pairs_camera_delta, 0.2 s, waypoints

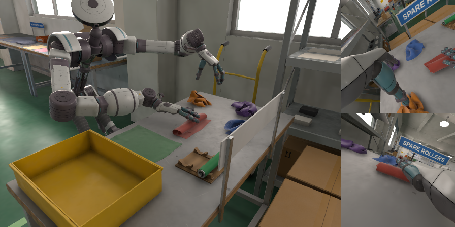R 68 66 1363, 48 84 25, 67 -17 -73, 34, tips 74 128 91, 38 177 119, 6 186 130. L 221 -200 1438, -1 91 42, -82 -25 51, 119, tips 22 14 152, 30 -130 154, 6 -130 154. Base. Camera 1465, 1 -91 -42

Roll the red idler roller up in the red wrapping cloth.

R: position x=+0 y=+0 z=+0 rotation rx=+0.0 ry=-0.1 rz=+0.0 grip=-2 thumb thumb_x=-5 thumb_y=+2 thumb_z=+0 index index_x=+0 index_y=+0 index_z=+0 middle middle_x=+0 middle_y=+4 middle_z=-6 | L: position x=+0 y=+0 z=+0 | base forward=+0 left=+0 turn_left=+0.0
